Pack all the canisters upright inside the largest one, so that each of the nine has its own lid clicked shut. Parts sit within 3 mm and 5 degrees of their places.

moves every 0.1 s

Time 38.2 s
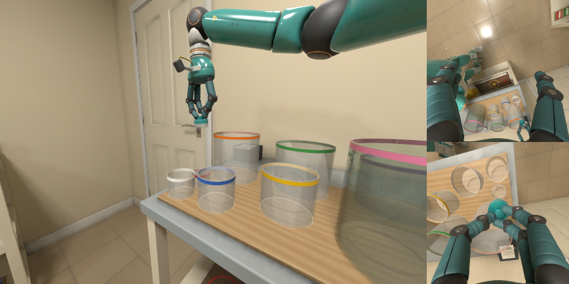C509 R496497358500600500426500568001t500488645i512514647m488497643e560460326 L410454245500600500449500586126t500575645i512426647m488426647e399428178 E465510

R499501500500501500500
R500507500500504500500 L500500500
R500515499500509500500
R500526499500515500500
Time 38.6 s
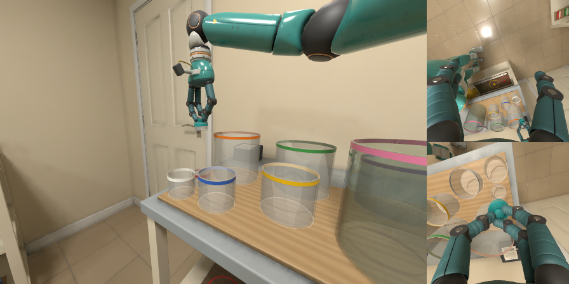C509 R496500358500600500431500573001t500488645i512514647m488497643e560461326 L410454245500600500449500586126t500575645i512426647m488426647e400428178 E465510

R499535499500520500500
R499543498500525500500
R498545498501526500500
R499540498501523500500
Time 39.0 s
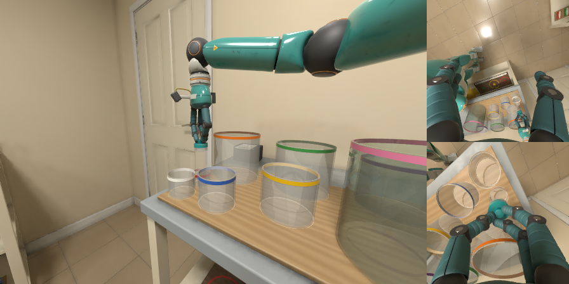C509 R495517357500600500460500591001t500488645i512514647m488497643e563469327 L410454245500600500449500586126t500575645i512426647m488426647e400428178 E465510

R499532498500519500500
R499522499500513500500
R500514500500507500500
R500507500500503500500
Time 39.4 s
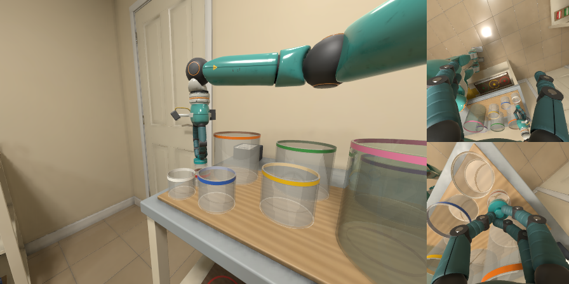C509 R495527357500600500478500598001t500488645i512514647m488497643e563474327 L410454245500600500449500586126t500575645i512426647m488426647e400428178 E465510

hold
R500500500t500507497i500486494
hold
hold
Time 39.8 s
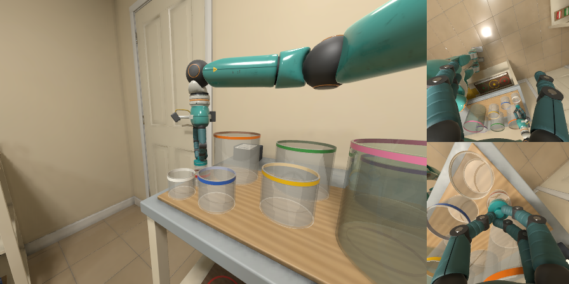C509 R495528357500600500480500598001t500488645i512514647m488497643e563474327 L410454245500600500449500586126t500575645i512426647m488426647e400428178 E465510

hold
hold
hold
R500501500
